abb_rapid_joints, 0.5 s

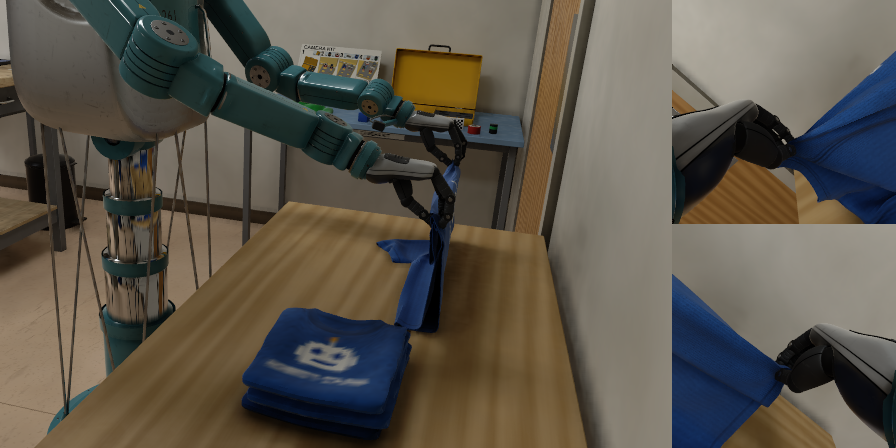R joints 56 28 -80 59 -14 -30 93, 676 -222 194, 49 0 -87, 87 1 49, 0, tips 13 45 122, 23 54 124, 5 58 125. L joints 34 8 -20 60 -11 -27 32, 672 207 192, 48 0 -88, -88 -1 -48, 0, tips 17 -43 122, 23 -58 125, 4 -57 124. Torso joints 466. Base. Camera 734 -1232 535, -20 92 -34, 97 24 7
T_ROB_R: MoveAbsJ [56.3,27.8,-79.9,59.1,-14.0,-30.1,92.6], vmax, fine, tool0;
T_ROB_R: g_MoveTo 0.0;
T_ROB_R: Set_thumb [12.6,44.7,121.8];
T_ROB_R: Set_index [22.5,53.9,123.9];
T_ROB_R: Set_middle [5.1,58.4,125.4];
T_ROB_L: MoveAbsJ [34.0,8.5,-20.4,60.4,-11.0,-26.5,31.7], vmax, fine, tool0;
T_ROB_L: g_MoveTo 0.0;
T_ROB_L: Set_thumb [17.3,-43.3,122.2];
T_ROB_L: Set_index [22.9,-58.0,124.8];
T_ROB_L: Set_middle [3.7,-57.3,124.4];
Set_torso [466.1];
Set_base [0.0,0.0,0.0];

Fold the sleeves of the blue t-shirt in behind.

T_ROB_R: MoveAbsJ [56.4,22.9,-79.1,49.0,-16.0,-25.0,93.5], vmax, fine, tool0;
T_ROB_R: Set_thumb [19.7,74.8,103.6];
T_ROB_R: Set_index [19.5,33.9,113.8];
T_ROB_R: Set_middle [5.2,44.0,118.4];
T_ROB_L: MoveAbsJ [37.8,6.4,-19.8,50.5,-12.4,-21.4,32.4], vmax, fine, tool0;
T_ROB_L: Set_thumb [20.1,-74.5,104.2];
T_ROB_L: Set_index [19.3,-34.7,113.2];
T_ROB_L: Set_middle [4.6,-45.2,118.3];
